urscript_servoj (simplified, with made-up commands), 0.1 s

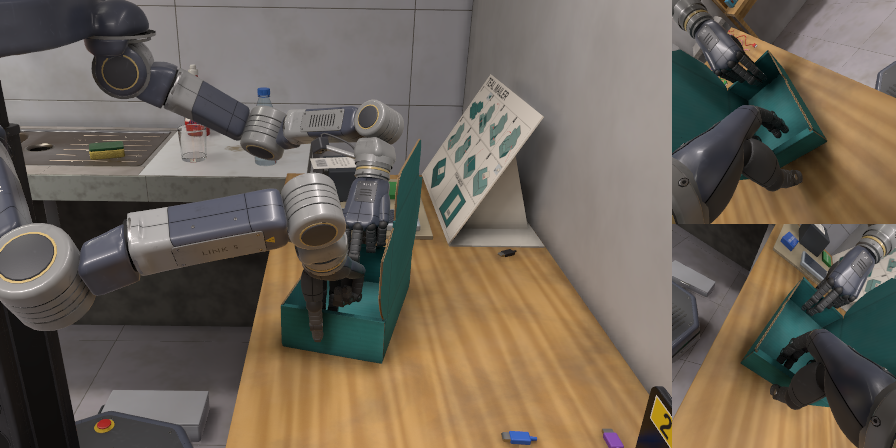R joints 27 68 -66 59 89 -84 -66, 565 -115 847, 1 -7 -100, -2 100 -7, 30, tips 14 23 125, 23 69 125, 7 69 125, -10 40 61, -22 40 56. L joints 24 64 -57 60 80 -87 -64, 566 104 847, 1 7 -100, 0 100 7, 61, tips 15 -8 125, 23 -84 126, 6 -84 126, -10 -42 61, -22 -40 56. Torso joints 509. Base. Camera 769 -844 1335, -23 89 -40, 97 25 1
right: servoj([0.4775, 1.1930, -1.1448, 1.0362, 1.5457, -1.4685, -1.1479])
right: rq_move(174)
right: set_thumb([0.014, 0.023, 0.125])
right: set_index([0.023, 0.069, 0.125])
right: set_middle([0.007, 0.069, 0.125])
right: set_ring([-0.010, 0.040, 0.061])
right: set_little([-0.022, 0.040, 0.056])
left: servoj([0.4245, 1.1192, -0.9955, 1.0557, 1.3936, -1.5172, -1.1129])
left: rq_move(93)
left: set_thumb([0.015, -0.008, 0.125])
left: set_index([0.023, -0.084, 0.126])
left: set_middle([0.006, -0.084, 0.126])
left: set_ring([-0.010, -0.042, 0.061])
left: set_little([-0.022, -0.040, 0.056])
set_torso([0.509])
set_base([0.000, 0.000, 0.0000])

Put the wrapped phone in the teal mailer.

right: servoj([0.5010, 1.2159, -1.1107, 1.0732, 1.5634, -1.5015, -1.0992])
right: rq_move(172)
right: set_thumb([0.014, 0.023, 0.124])
right: set_ring([-0.010, 0.040, 0.064])
right: set_little([-0.022, 0.039, 0.058])
left: servoj([0.4392, 1.1497, -0.9593, 1.0767, 1.4222, -1.5636, -1.0894])
left: rq_move(0)
left: set_thumb([0.015, 0.010, 0.124])
left: set_index([0.023, -0.102, 0.125])
left: set_middle([0.006, -0.106, 0.125])
left: set_ring([-0.010, -0.040, 0.065])
left: set_little([-0.022, -0.039, 0.058])
set_base([0.000, 0.000, -0.0003])
